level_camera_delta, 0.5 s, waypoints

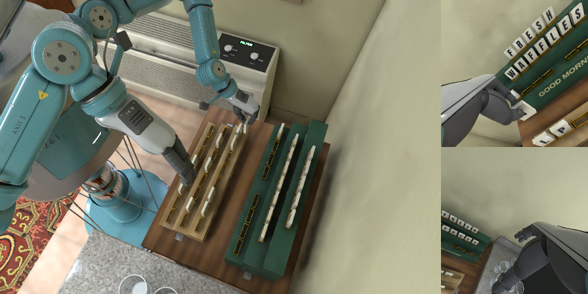R -107 512 244, 0 100 0, 80 0 -60, 96, tips 15 -12 123, 21 106 124, 4 106 125. L 74 951 576, 11 99 -3, -94 11 31, 0, tips 15 -36 124, 17 -54 126, 6 -45 63. Base. Camera 1148, -2 89 45, 100 2 0

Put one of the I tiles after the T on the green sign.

R500500500500500500500 L588516453500500499500t502489496i501511497m500500500 B500500500
